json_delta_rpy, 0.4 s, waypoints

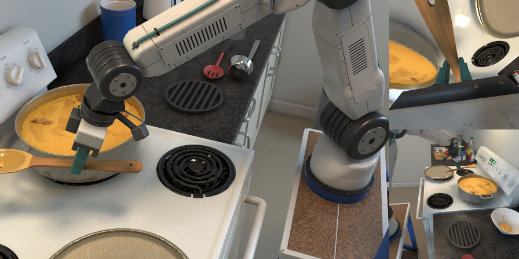R 763 381 151, 35 13 -93, -32 95 1, 22. Camera 374 954 735, 21 -78 -59, -95 -30 5

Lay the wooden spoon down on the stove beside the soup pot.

{"arm": {"position": {"x": 1.2, "y": 9.7, "z": -79.7}, "rotation": {"roll": -0.1, "pitch": -0.7, "yaw": 0.5}, "grip": 0.00}}
